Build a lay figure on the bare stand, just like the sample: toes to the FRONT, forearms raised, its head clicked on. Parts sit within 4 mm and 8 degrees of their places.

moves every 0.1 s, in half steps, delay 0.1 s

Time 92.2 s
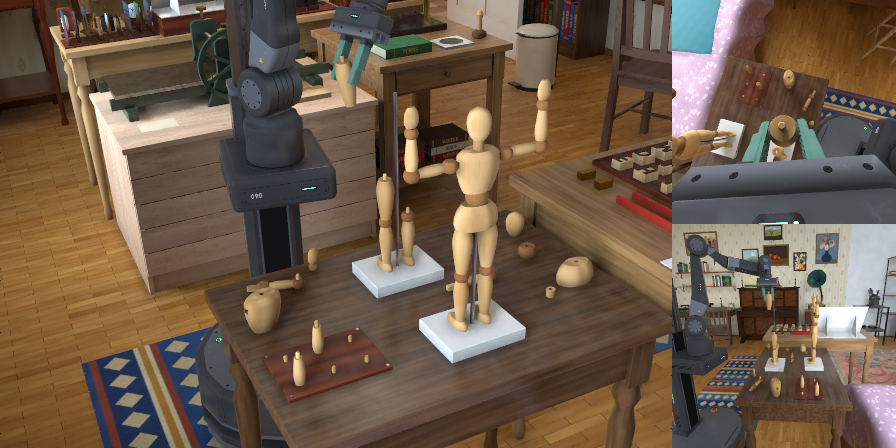C527 R503612610466588466430500572034e467541699

R602494564496500505500
R605516555496500507500
R601542541494500507500
R588568527492500506500
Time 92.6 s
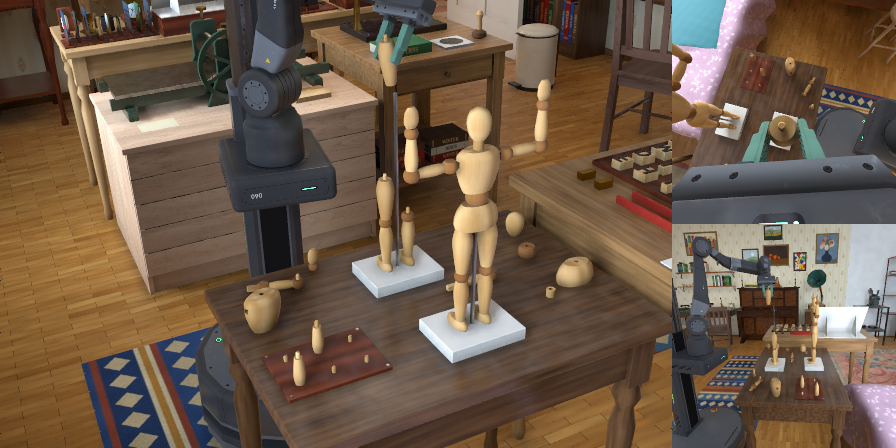C527 R524609624462585464430500571034e475542699

R561594511494500507500
R534612497495500505500
R508620486495500503500
R491624479496500501500
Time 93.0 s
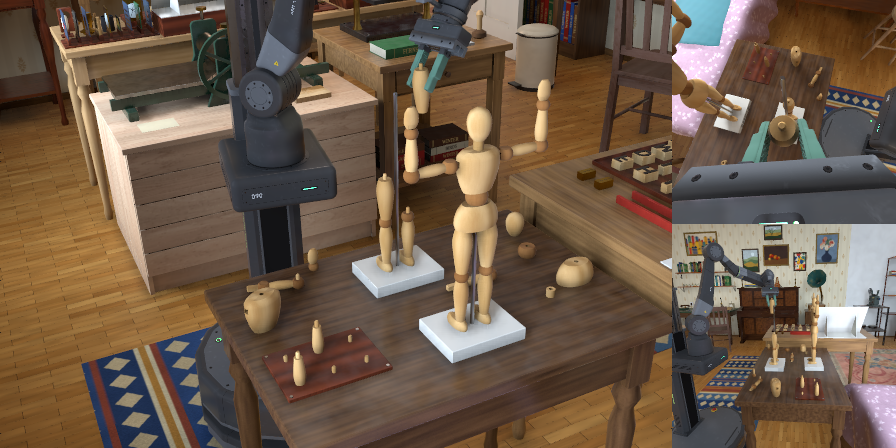C527 R538628627458581460430499572034e490547695

R478624473498500501500
R470620473498500501500
R470608475
R471592479
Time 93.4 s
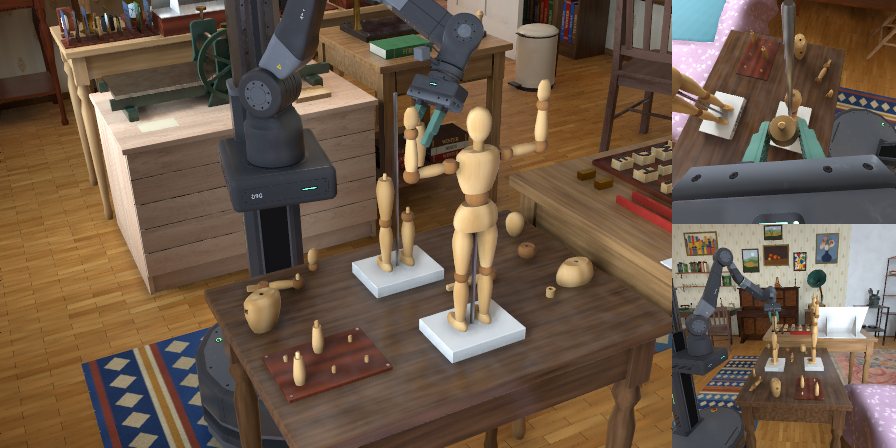C527 R534654621456579458431500572034e501552688

R477568485500498500500
R486546492
R492524498
hold
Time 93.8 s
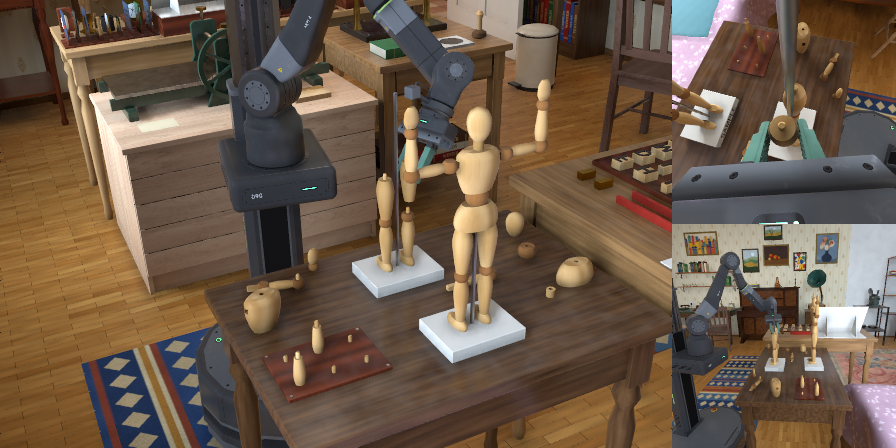C527 R530669618456579457430500571034e507557682

hold
hold
R498502501499500502490
R496508501
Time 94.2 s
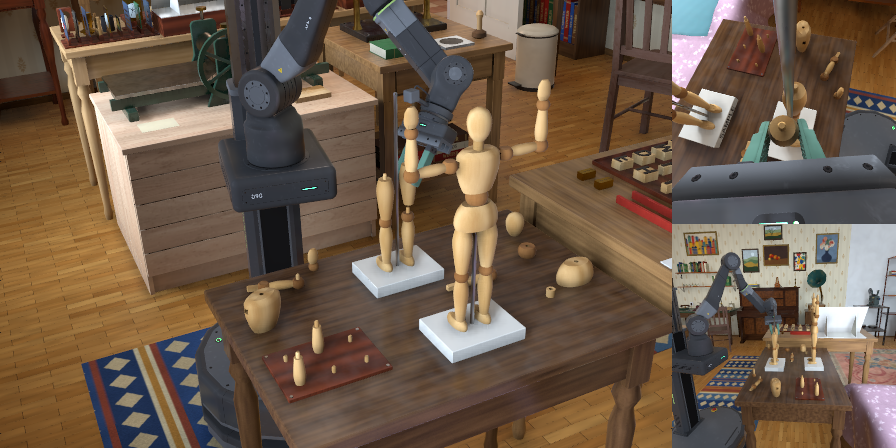C527 R530670618456579457430500571034e508557682

R497510503
R497510503
R498510501
R498512499
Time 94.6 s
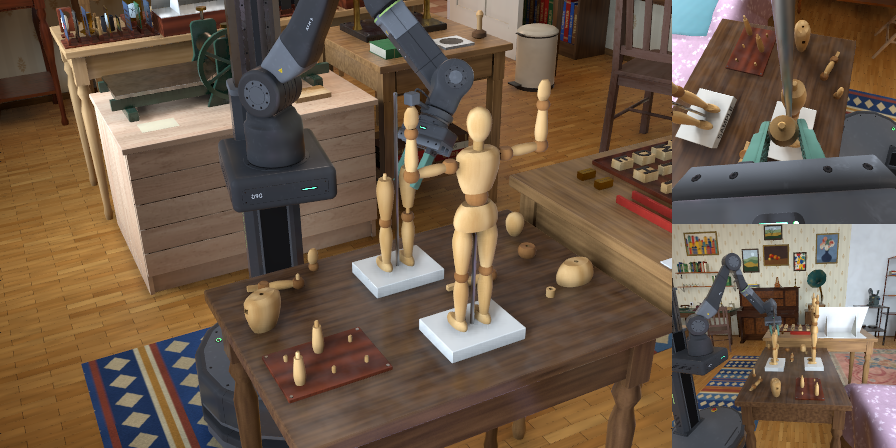C527 R529672618456579457430499571034e509558681

R498512501
R498510501
R498510501
R498510501
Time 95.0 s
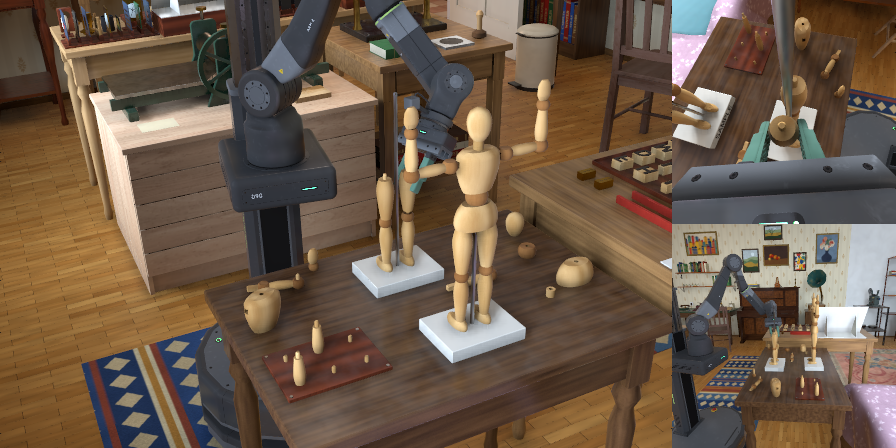C527 R529674618455579457430499571034e510559681

R498508501
hold
R498502499
hold
hold
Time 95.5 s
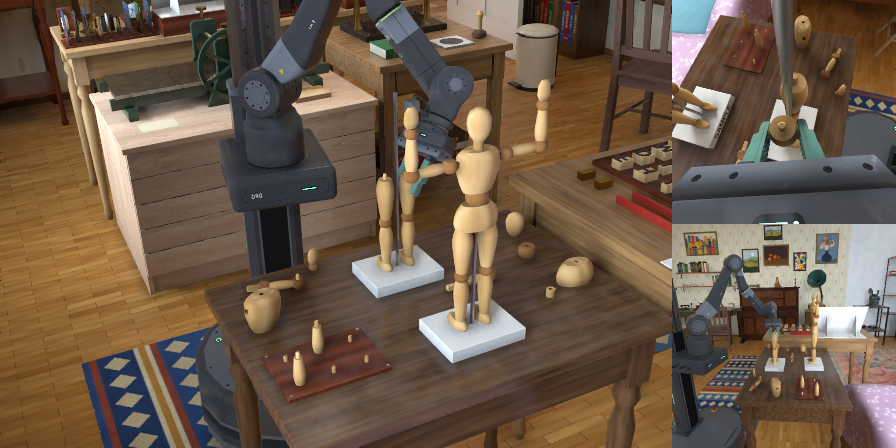C527 R529675618456579457430499571034e511560680

hold
R498502501498500499514
hold
hold
hold
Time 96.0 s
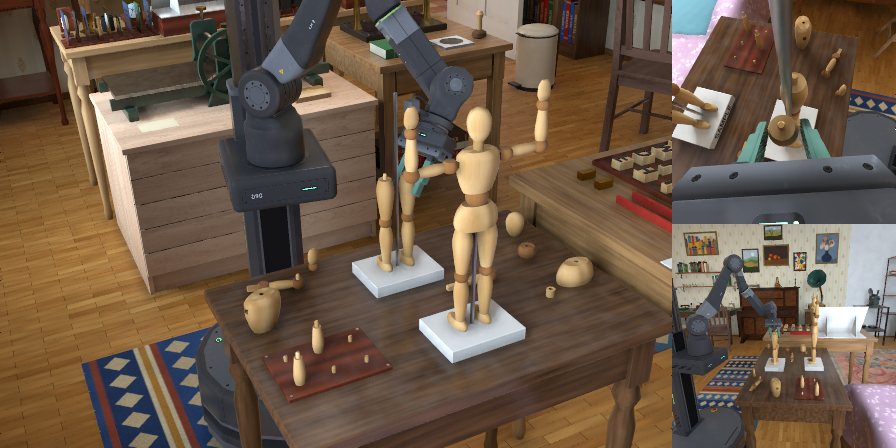C527 R529676618456578456430500571048e511560680

R503492505
R511478513
R521460521501498498500
R531444523501492498500
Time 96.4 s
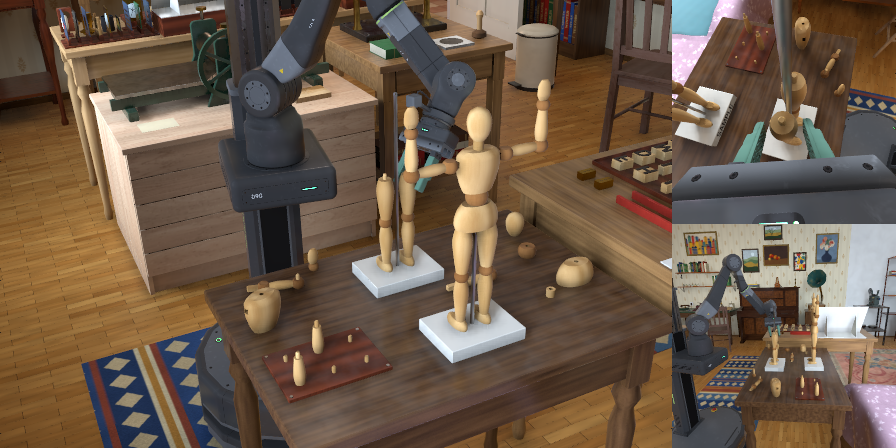C527 R531672619456578456430500571048e510559682

R543430516502476499503
R557420506502454499500
R562420493502438499510
R563428484504430499500
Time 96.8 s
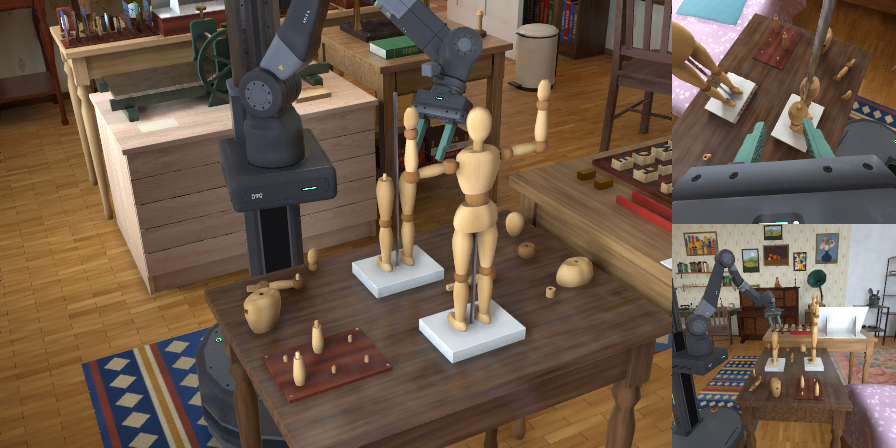C527 R542657622469580448415500552048e503553689

R562442480504430499514
R560452478505430497500
R559466475507430498505
R555478474506432500500
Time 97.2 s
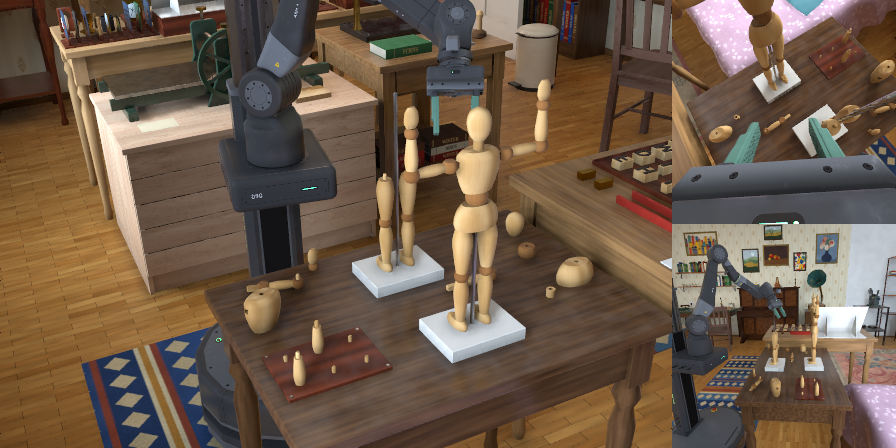C527 R556644617499582443400500502068e493548693

R553492473506434502504
R551508475506436502500
R547520474504440501500
R547532474502442501500
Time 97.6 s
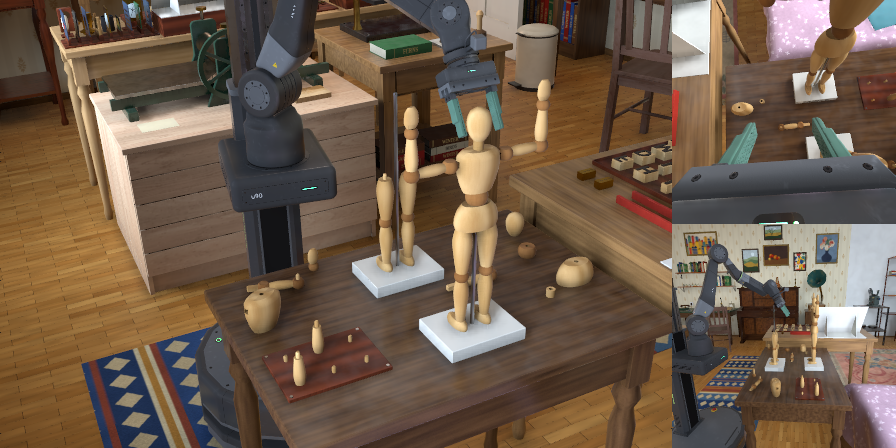C527 R568644612524585452411500455072e492548690

R544542475502444501500
R543550479500446500500
R542558483498448499500
R540564484498450499500
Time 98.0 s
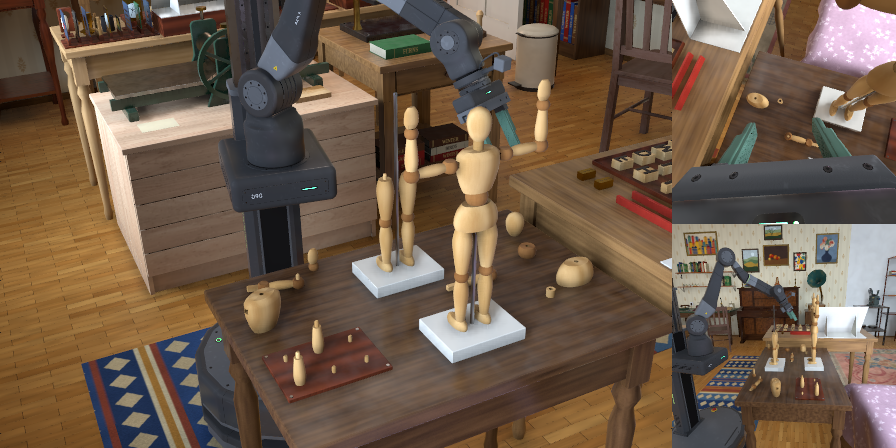C527 R578653606540585466436500423072e498553682

R542570485497452497500
R541574489498452493500
R542580491498452493500
R541584493498452491500
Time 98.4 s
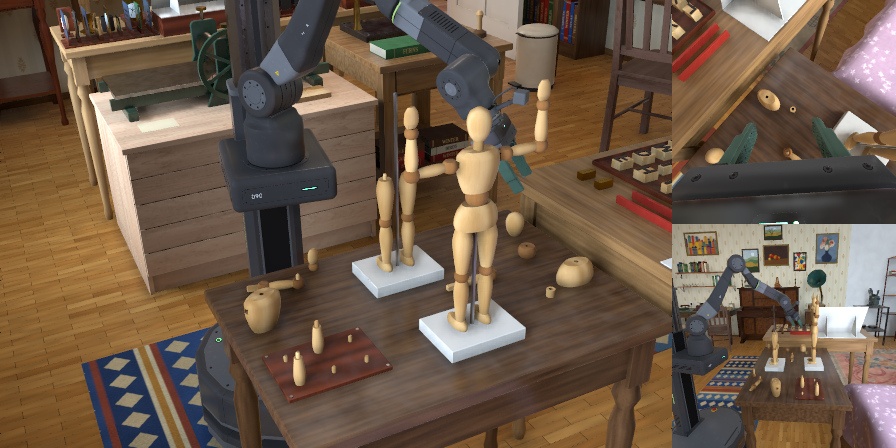C527 R587669603552583482467500406072e508561671

R543590494499450489500
R547596497499450487500
R548600499500450485500
R548604501500450485500
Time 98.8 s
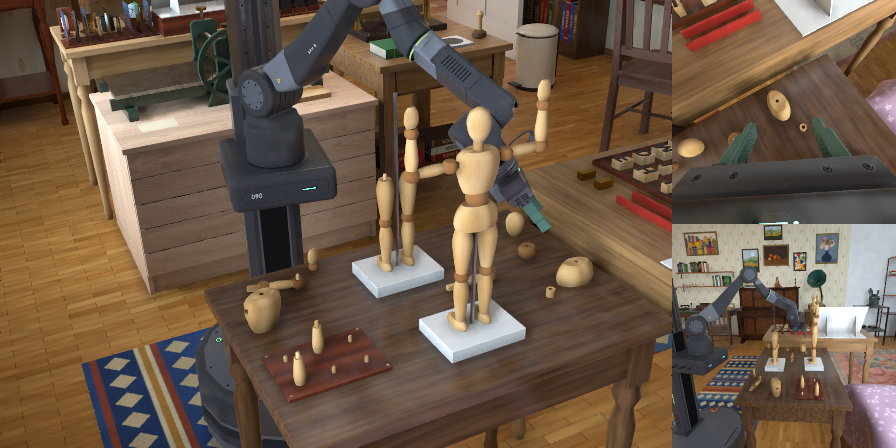C527 R598689602562579502502500400072e517577656

R543598502502454486500
R540590505503460488500
R533572507503470490500
R525552507502482492500
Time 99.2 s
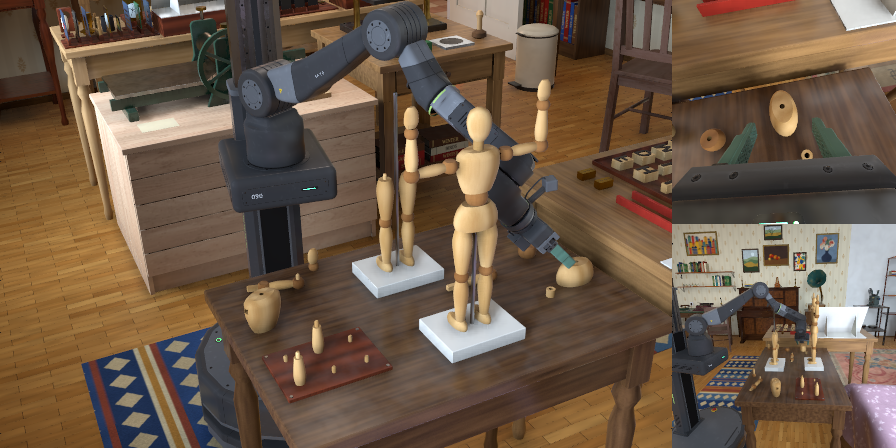C527 R608709602565573523534500406072e526600643

R513528506501490496500
hold
hold
R498500501
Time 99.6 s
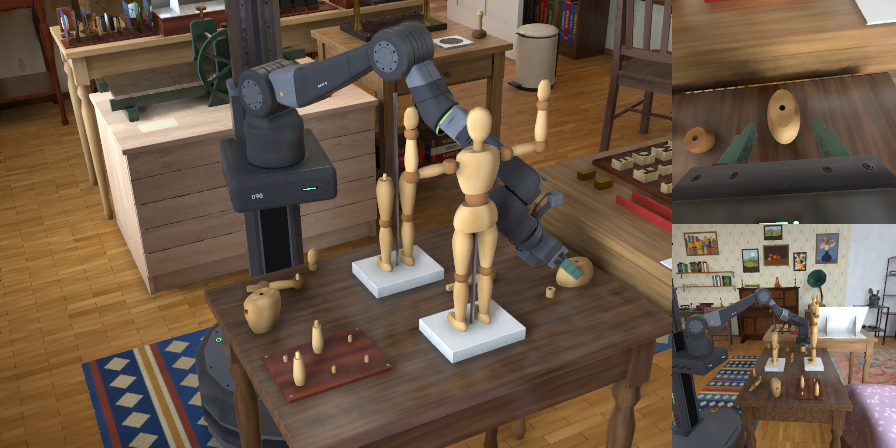C527 R611714603565571528540500408072e529609641

hold
R503506503
R512514508
R520522512501502498500
R523526513
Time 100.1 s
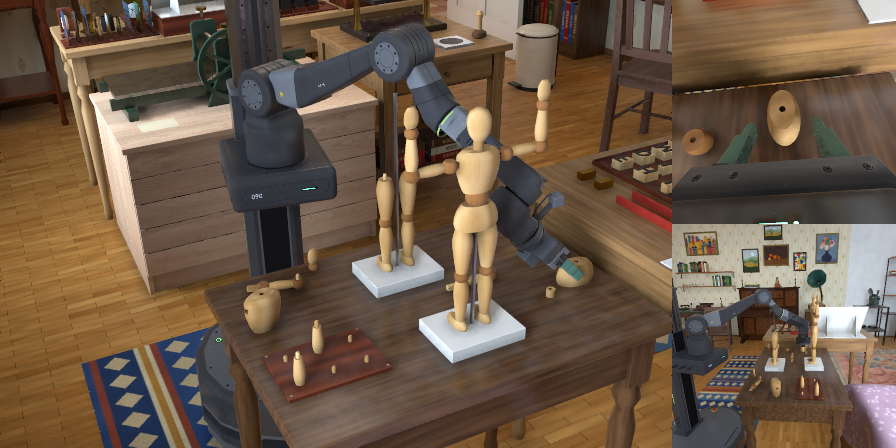C527 R612716603565571528540500408072e530611641

R522524510
R516520509
R510514507
R505508504
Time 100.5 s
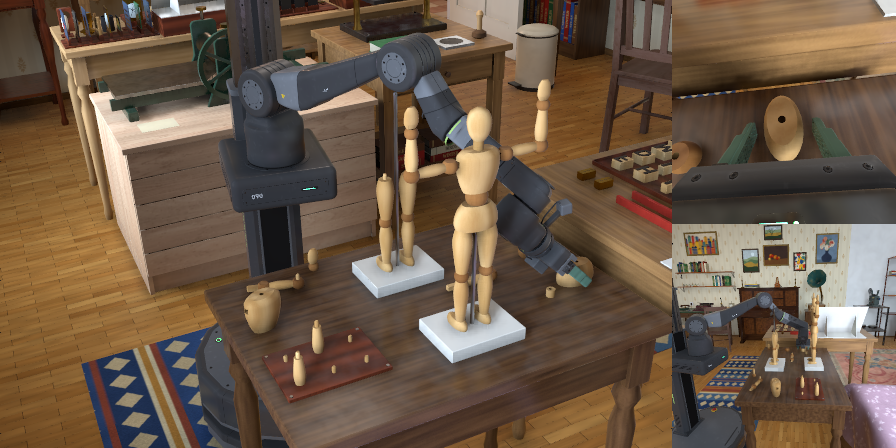C527 R617721605565571528539500408072e533616642

R501504502500500500474
R499502502
hold
hold
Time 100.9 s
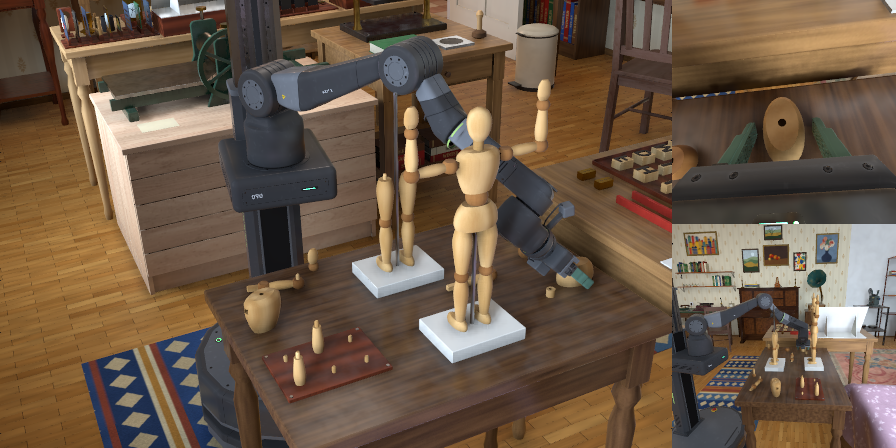C527 R618722606565571528539500408072e534617642

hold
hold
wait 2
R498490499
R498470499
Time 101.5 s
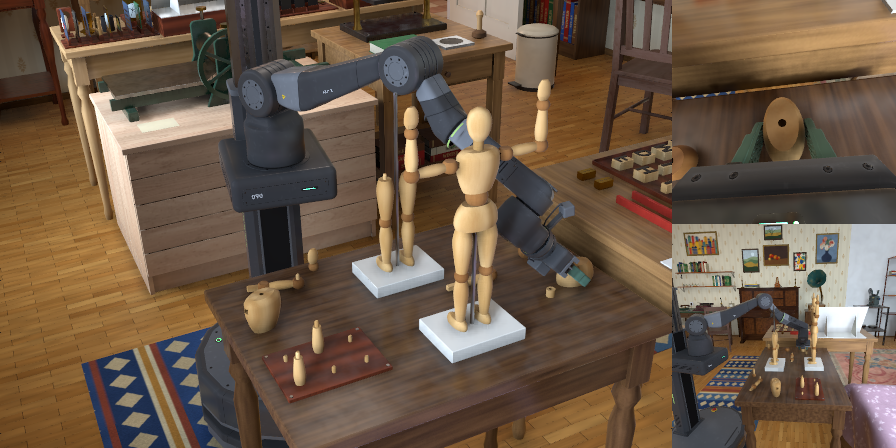C527 R618722606565571528539500408051e534617642

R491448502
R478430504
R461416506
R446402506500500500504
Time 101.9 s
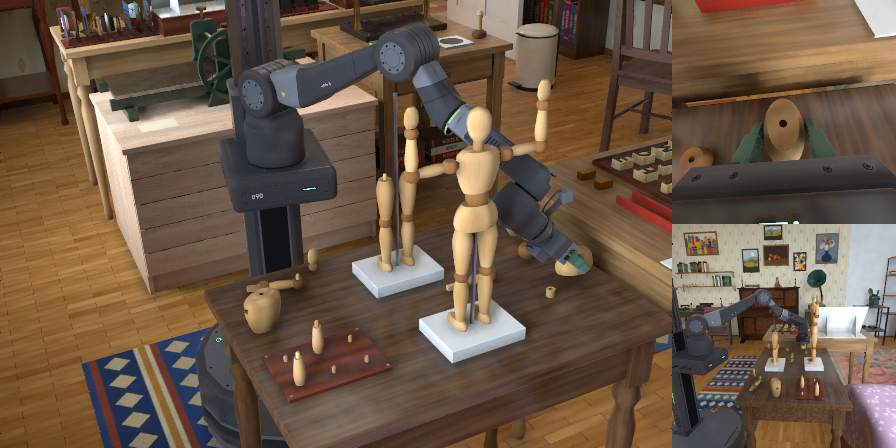C527 R616712606565571527539500408052e531609643

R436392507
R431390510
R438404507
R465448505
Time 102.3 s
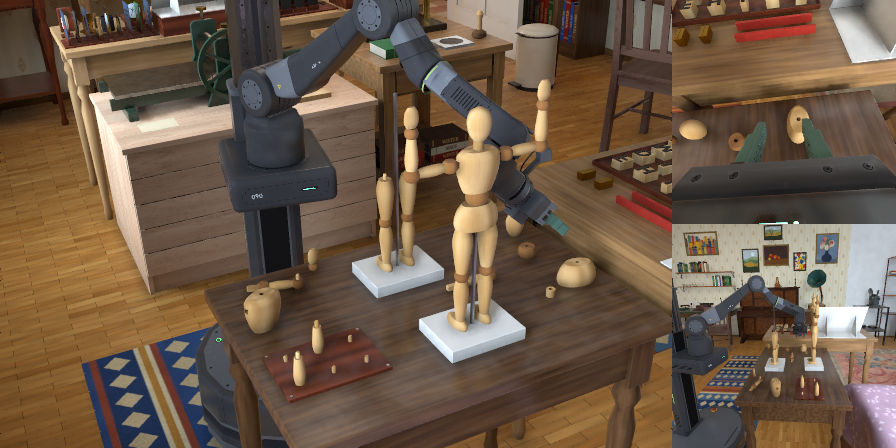C527 R603690607566570527538499408046e520588648

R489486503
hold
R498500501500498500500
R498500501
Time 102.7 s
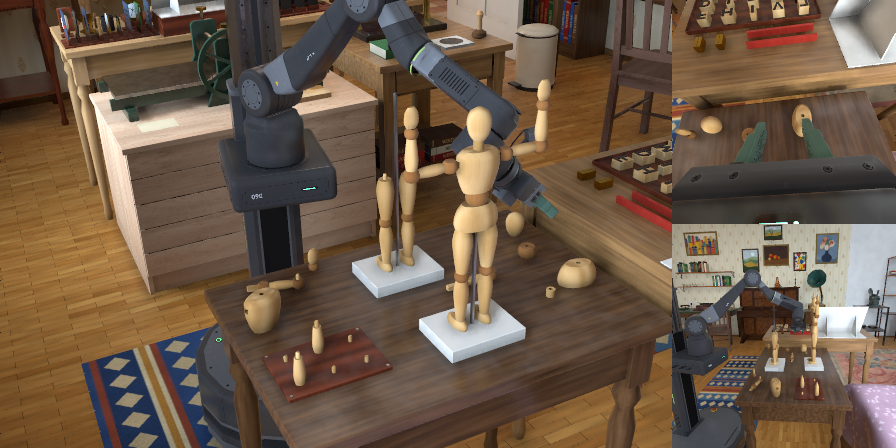C527 R599683608565571527539500408046e516582649

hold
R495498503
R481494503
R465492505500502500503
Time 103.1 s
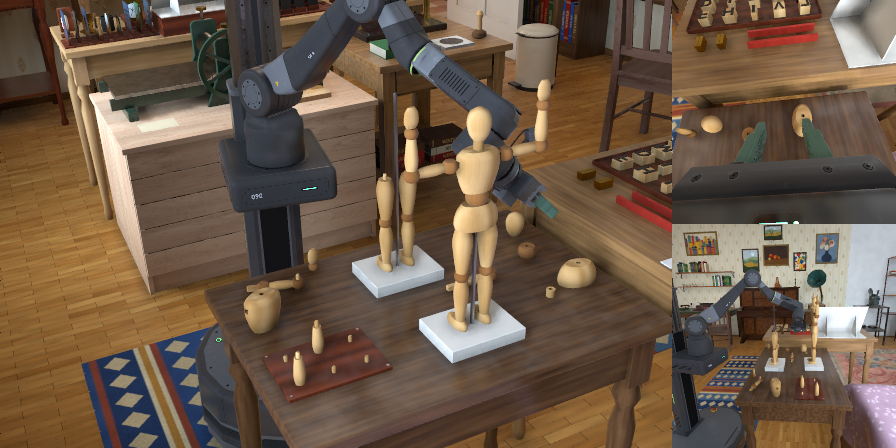C527 R599683608565571528539500408046e516582649

R458508517499504502500
R462534531499506504510
R486560529499506504500
R510578515499506502512
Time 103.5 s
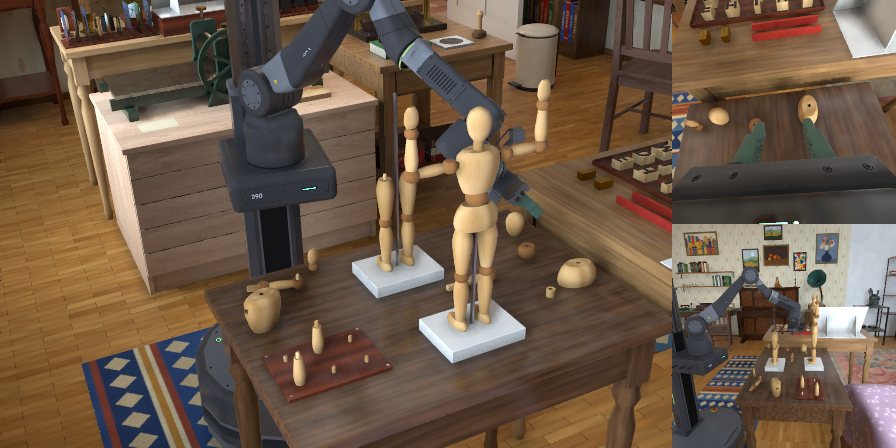C527 R591685611565572526537500407056e513578651

R539588488500506500500
R560586463501508498504
R567576452501506498500
R564562456499504496500
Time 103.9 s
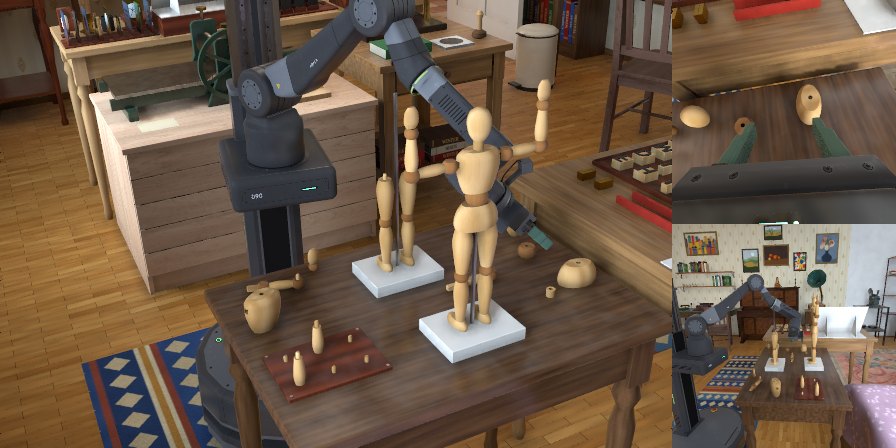C527 R599703609566572523532501405072e522591646

R549544472
R533528486
R516512496
R504504499
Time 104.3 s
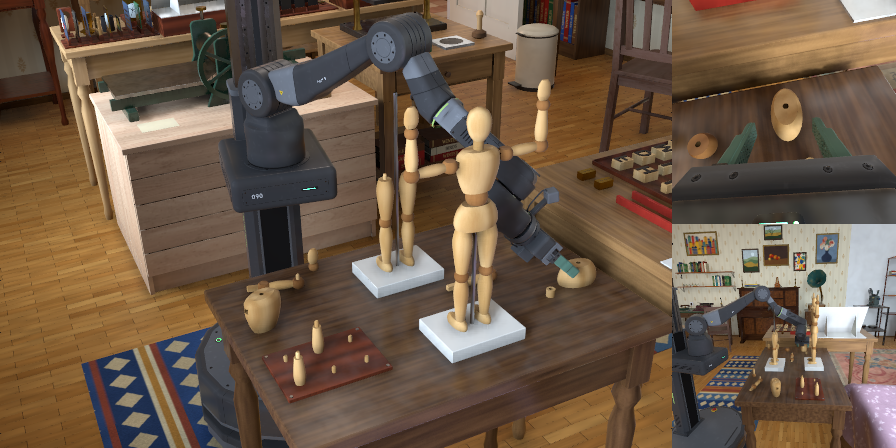C527 R610713602567571522531500405072e528606642

hold
R498500499500502500500
R498500501
hold
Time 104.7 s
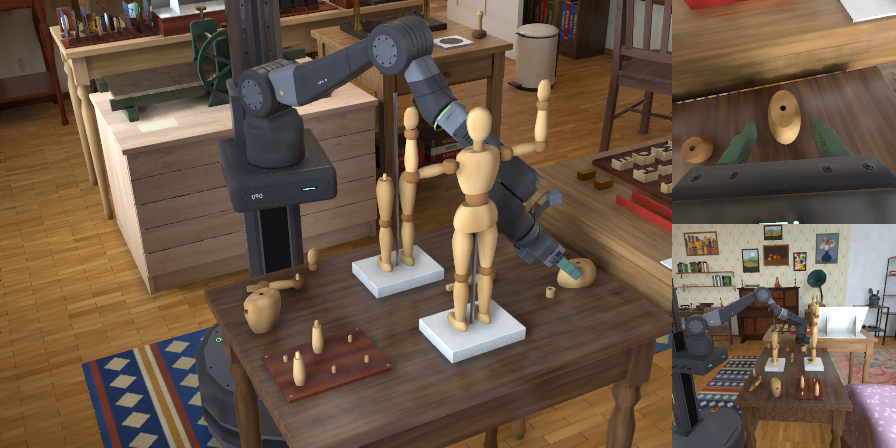C527 R611714602567571521530500405072e529607642

R499500502
R507510504
R517520507
R523526508
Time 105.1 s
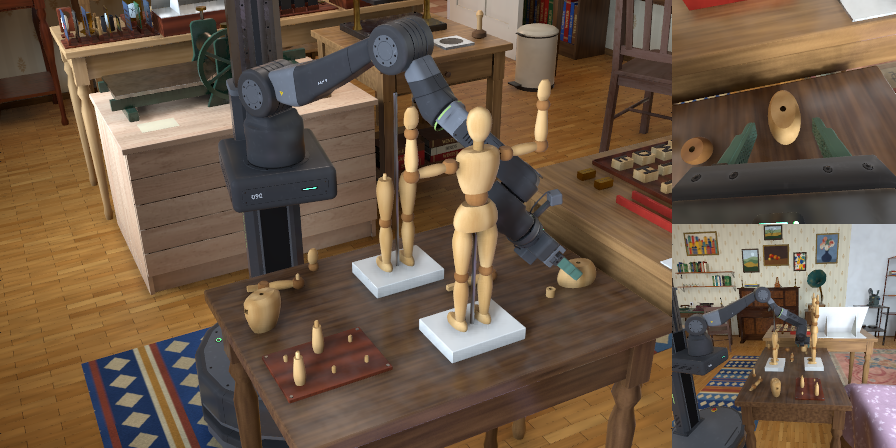C527 R612715602567571521530500405072e529607642

R524526509
R521522508
R515518506
R509510505
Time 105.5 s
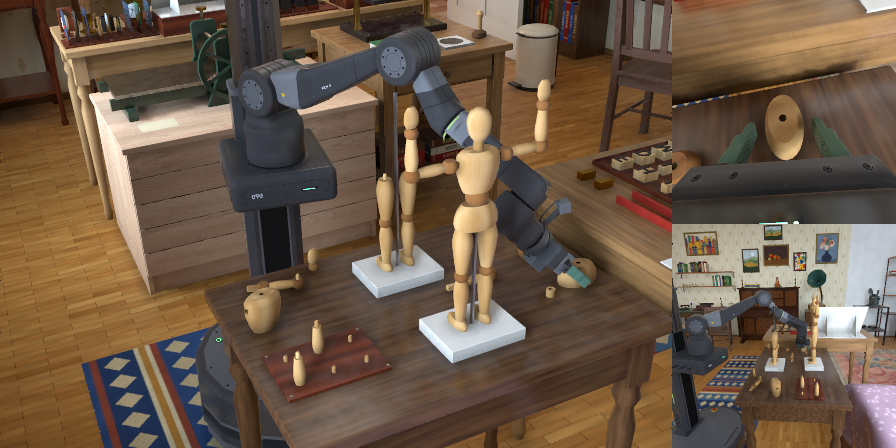C527 R617720604567571521530500405072e533613643

R503506503501500498474
R499502502
hold
hold
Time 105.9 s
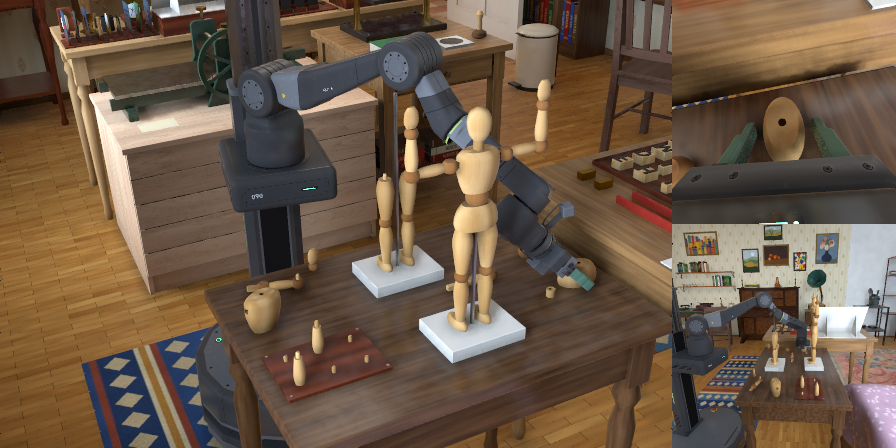C527 R618722604568570521530500405072e534615643

hold
hold
R499496502
R499482502
R498462501
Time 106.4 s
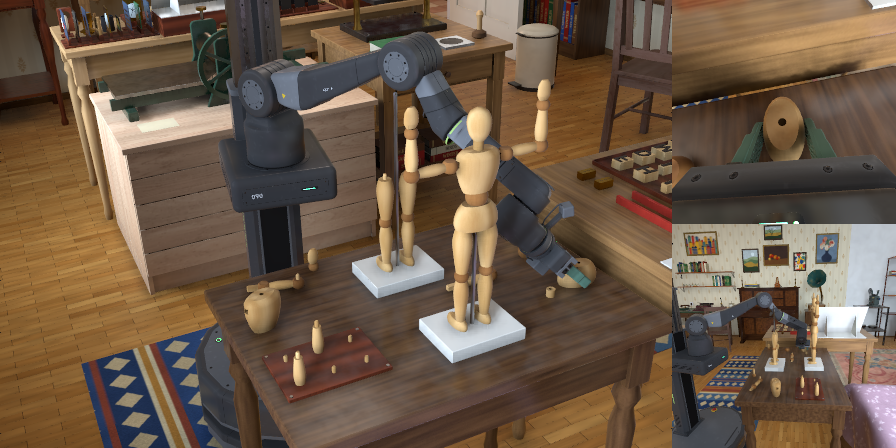C527 R618722604568570521530500405051e534615643

R487442503
R476430506500498500500
R458414509
R445404511500498500500
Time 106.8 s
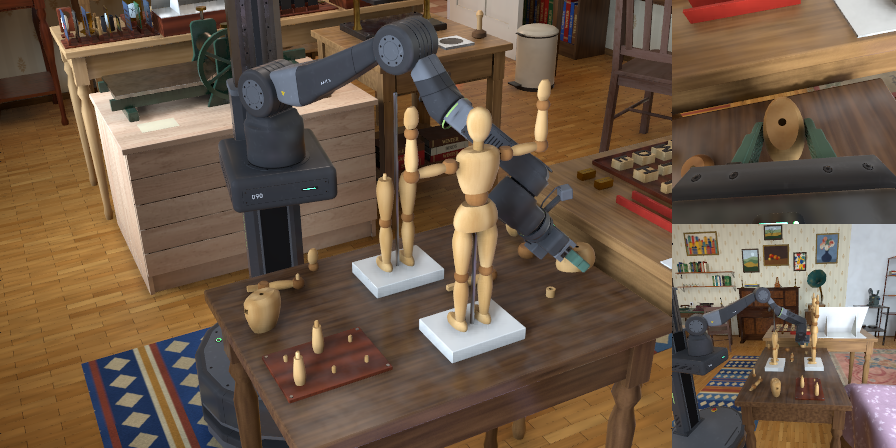C527 R616711605568570522530500405051e531606645

R436398513500498500500
R433398516
R433398516500496500500
R432400514
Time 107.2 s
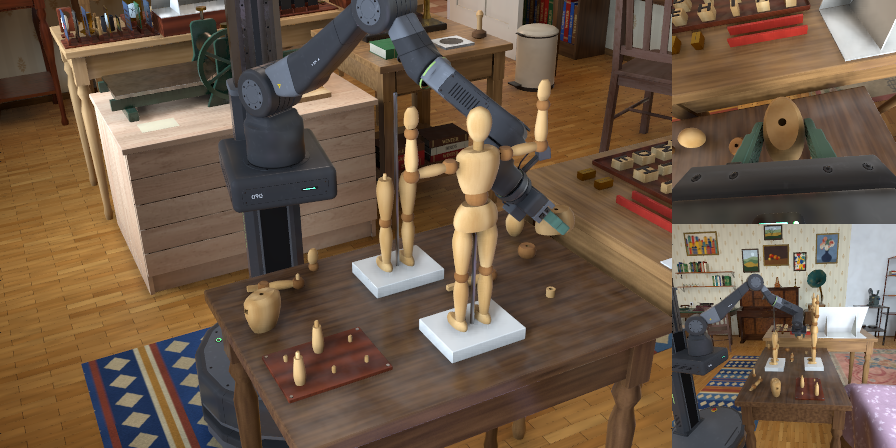C527 R604689608568570522531500405051e520585649

R430400513500496500500
R430400513
R430400513501496502500
R430400513
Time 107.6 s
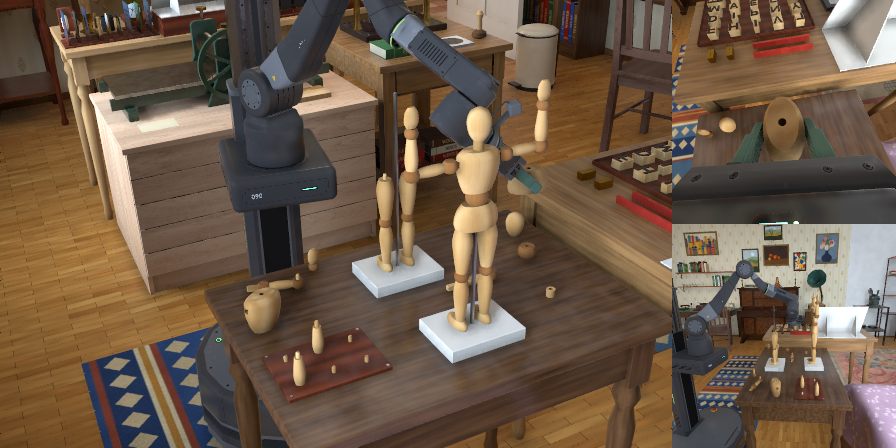C527 R589668610567570523533499406051e506568657

R428398511500498500500
R428398511
R426400510500496500500
R427402509
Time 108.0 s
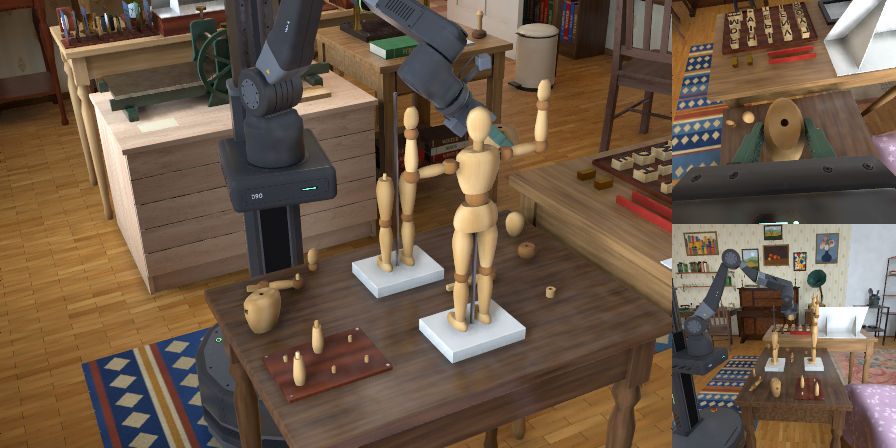C527 R574646613567570524534499406051e492556666

R423404507502496501500
R419406508
R414410509500496500500
R410418510
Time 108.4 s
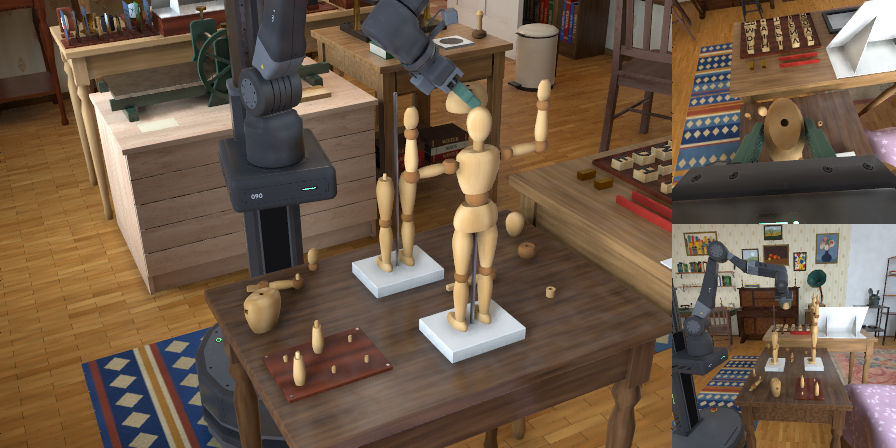C527 R558625614566571526536500407051e479548676

R404436508500496500500
R400460507500494500500
R407494505500494500500
R422522505502494501500
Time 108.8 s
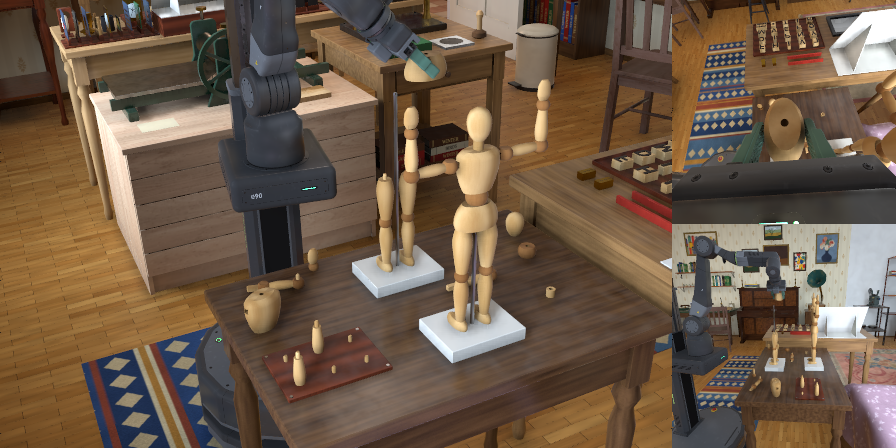C527 R538611616565571527539499408051e468543685

R449534504
R473534501500498500500
R489522501
hold
